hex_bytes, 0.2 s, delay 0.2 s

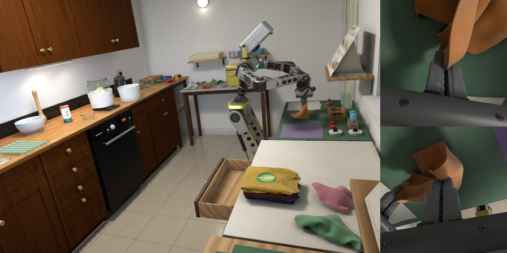R 711 570 1931, 14 96 26, -67 28 -69, 2. L 771 636 2069, -2 100 -4, -84 0 53, 2. Base. Camera 1501, -4 31 95, 99 14 0

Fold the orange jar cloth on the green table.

7C47F47457C680F9A2FFF7CF8516DD81C83A79CFFF800800800
